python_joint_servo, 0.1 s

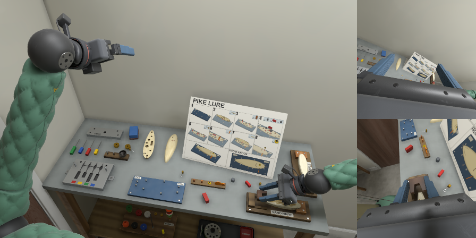R joints 98 31 -133 120 6 -2 -110, 581 60 932, 1 79 -61, 100 -1 0, 39. L joints 20 72 35 125 -94 90 41, 559 564 1502, 83 -20 -52, 0 -93 36, 110. Torso joints 780. Base. Camera -58 242 1879, 72 16 -68, 20 -98 -3
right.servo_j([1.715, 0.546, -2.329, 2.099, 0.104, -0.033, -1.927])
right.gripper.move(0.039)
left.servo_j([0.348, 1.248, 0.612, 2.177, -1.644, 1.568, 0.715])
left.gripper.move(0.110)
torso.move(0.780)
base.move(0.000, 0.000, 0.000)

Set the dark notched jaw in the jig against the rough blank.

right.servo_j([1.700, 0.546, -2.330, 2.086, 0.091, -0.018, -1.932])
right.gripper.move(0.029)
